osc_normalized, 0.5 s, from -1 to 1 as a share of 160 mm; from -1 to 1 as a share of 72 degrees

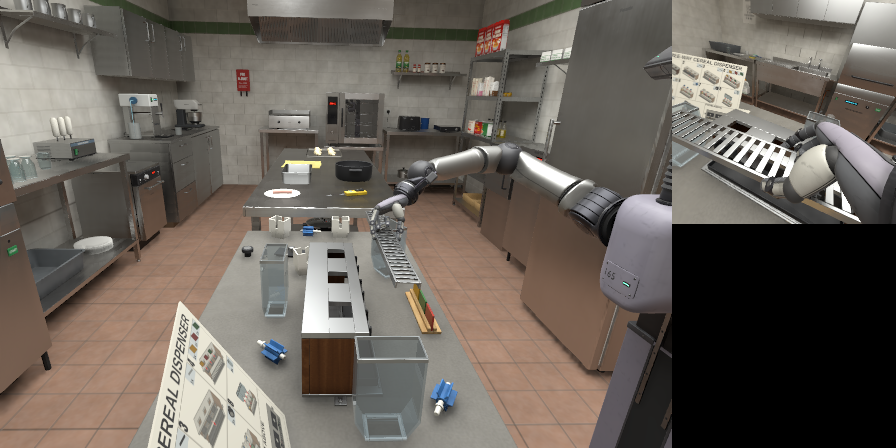R 572 -168 247, 3 63 -77, 100 -1 4, 28, tips 10 13 104, 12 68 105, 5 38 52, -9 36 47. Base. Camera 740 655 563, -5 -94 -33, -100 5 2

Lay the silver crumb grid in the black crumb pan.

[0.012, -0.008, -0.008, 0.000, 0.000, 0.000, 0.69, 0.000, 0.000, 0.000, 0.000, 0.000, 0.000, 0.000, 0.000, 0.000, 0.000, 0.000, 0.000, -0.045, 0.049, -0.009]
